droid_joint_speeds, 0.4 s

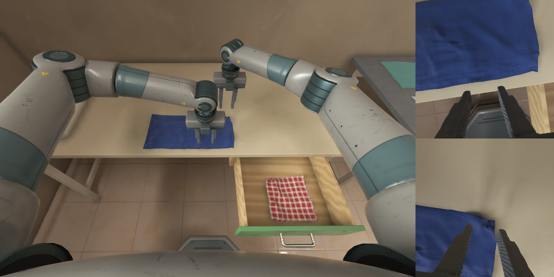R joints 75 13 -85 58 -104 84 -134, 744 -86 892, 0 0 -100, -1 -100 0, 44. L joints 82 17 -104 105 -109 77 -88, 545 8 893, 11 0 -99, -1 -100 0, 45. Torso joints 787. Base. Head 0 55. Camera 130 2 1501, 57 0 -82, 0 -100 0

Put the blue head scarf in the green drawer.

[0.00, 0.00, 0.00, 0.00, 0.00, 0.00, 0.00, 0.66, 0.00, 0.00, 0.00, 0.00, 0.00, 0.00, 0.00, 0.65, 0.000, 0.000, 0.257, 0.000, 0.00, 0.00]
